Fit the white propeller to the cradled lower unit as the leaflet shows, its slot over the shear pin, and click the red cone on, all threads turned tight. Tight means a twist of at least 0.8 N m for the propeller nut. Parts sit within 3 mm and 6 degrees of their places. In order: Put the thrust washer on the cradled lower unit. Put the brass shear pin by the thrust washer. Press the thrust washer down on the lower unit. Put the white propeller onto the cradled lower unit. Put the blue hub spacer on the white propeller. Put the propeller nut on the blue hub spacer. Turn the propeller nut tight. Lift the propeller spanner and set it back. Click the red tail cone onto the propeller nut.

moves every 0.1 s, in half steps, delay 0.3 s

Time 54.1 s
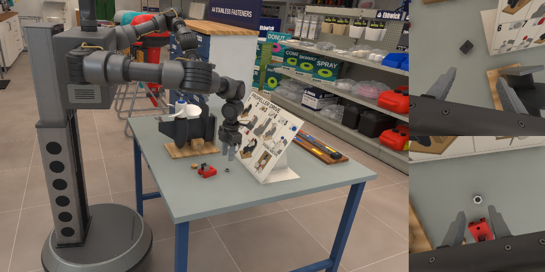C525 R536658533499600500540500408040e499563493 L515618624542591497492500400072e465528677

hold
hold
hold
R500506500500494500500
R498512502500488500500
R498524502500480500500
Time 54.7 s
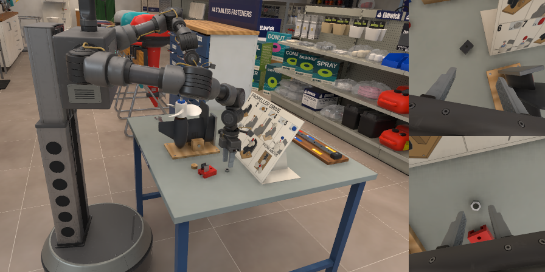C525 R537662532500600500537500407040e499565493 L515618624542591497492500400072e465528677

R498530502500476500500
R500532502500480500500
R500528502500486500500
R500522500
R500514500
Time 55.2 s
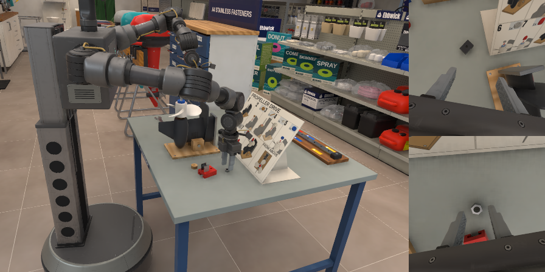C525 R537667533500600500550500414040e499568495 L515618624542591497492500400072e465528677

hold
hold
R498500500500500500460
hold
hold
hold
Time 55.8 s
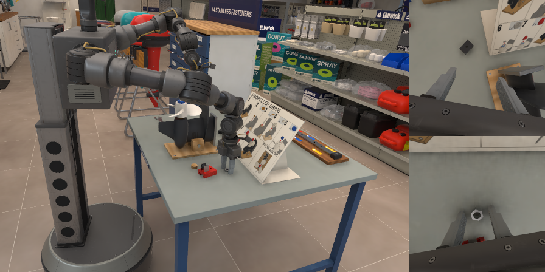C525 R537670533500600500553500415040e498570496 L515618624542591497492500400072e465528677

hold
hold
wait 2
R498484502500498500500
R495466505500494500500e503470495
R488438510500482500500e502446489
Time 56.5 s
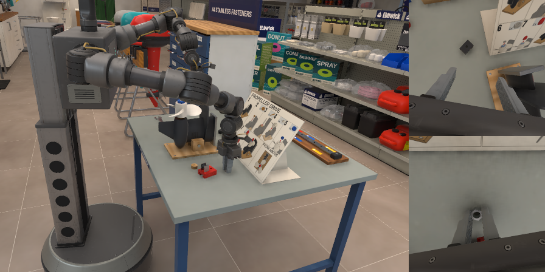C525 R536670533500600500553500415018e498570496 L515618624542591497492500400072e465528677

R480420514500470500500
R475408519500458500500
R471410522500450500500
R468412526498444500500
R467412528498444502500
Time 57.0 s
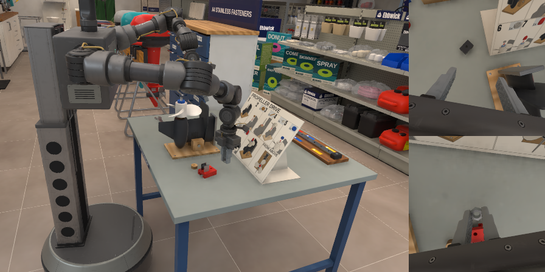C525 R533656535501600500568500426018e499558493 L515618624542591497492500400072e465528677

R465414529500444502500
R463416531500444502500
R459418532500444500500
R457418534500444500500
R457420534500444500500
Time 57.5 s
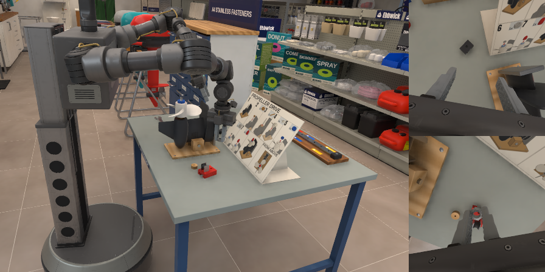C525 R525634542501600500594499466018e497541493 L515618624542591497492500400072e465528677

R456422535498444502500
R452424537500444502500e478432522
R450426540500444500500e478438522
R449430542500444500500e476442525
R445434545500444500500
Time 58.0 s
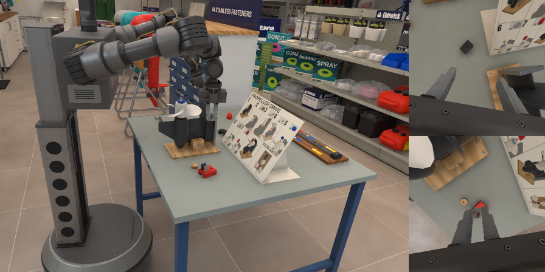C525 R514615551501600500599500513018e493525497 L515618624542591497492500400072e465528677

R442438547500446502500
R440444548500446502500
R436454552500444502500
R433462555500444500500
R431478553500450500500
